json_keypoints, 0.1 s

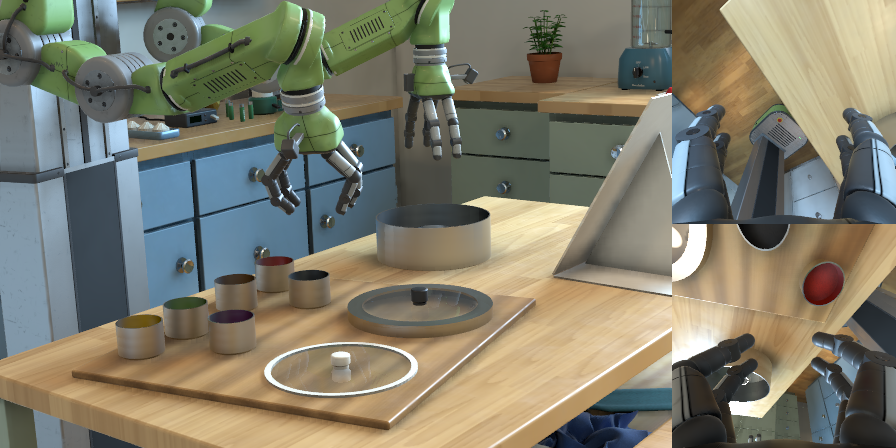R 461 -129 122, -5 26 -96, -98 -21 -1, 60, tips 18 -38 139, 18 38 139, -18 41 147, -18 -41 147. L 431 360 127, -1 0 -100, 69 -73 0, 126, tips 18 74 147, 18 -74 147, -18 -74 147, -18 74 147. Base. Camera 1224 -1503 446, -46 86 -22, 89 46 -5
{"right": {"points": [466.7, -160.4, 237.7, 500.0, -121.0, 122.2, 421.7, -137.6, 121.7], "thumb": [18.4, -38.2, 139.0], "index": [18.4, 37.8, 138.6], "middle": [-18.4, 41.1, 146.7], "ring": [-18.4, -41.0, 146.6]}, "left": {"points": [431.9, 360.4, 246.9, 481.5, 307.3, 126.7, 381.0, 413.4, 127.1], "thumb": [18.4, 74.0, 146.6], "index": [18.4, -74.1, 146.5], "middle": [-18.4, -74.1, 146.5], "ring": [-18.4, 74.1, 146.5]}, "base": [0.0, 0.0, 0.000]}

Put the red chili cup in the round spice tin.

{"right": {"points": [453.4, -203.7, 235.3, 479.2, -158.2, 120.1, 403.3, -184.5, 120.7], "thumb": [18.4, -38.4, 139.0], "index": [18.4, 38.1, 138.6], "ring": [-18.4, -41.0, 146.5]}, "left": {"points": [431.7, 359.9, 247.1, 481.3, 306.9, 126.9, 380.9, 413.0, 127.4]}, "base": [0.1, 0.1, 0.000]}
